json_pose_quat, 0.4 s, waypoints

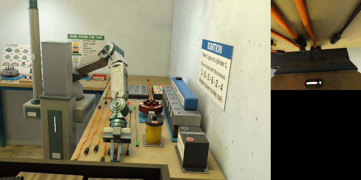R -586 -392 15, -76 -6 -64, 8 -100 0, 14. Base. Camera -1422 -523 512, 96 8 -26, 9 -99 4
{"arm": {"position": [-0.586, -0.392, 0.015], "rotation": [0.016, 0.905, 0.039, -0.423], "gripper": 0.014}, "base": [0.000, 0.000, 0.000]}

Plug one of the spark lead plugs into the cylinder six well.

{"arm": {"position": [-0.566, -0.392, 0.065], "rotation": [-0.009, 0.935, -0.009, -0.356], "gripper": 0.000}}
